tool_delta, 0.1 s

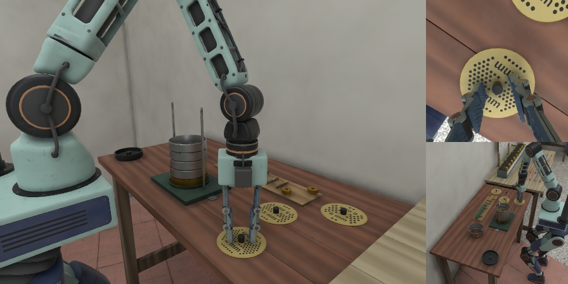R 55 348 504, 0 100 0, 100 0 -4, 36. Base. Camera 373, -1 27 96, 100 2 0

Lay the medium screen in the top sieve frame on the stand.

R500500500500500500464 B500500500
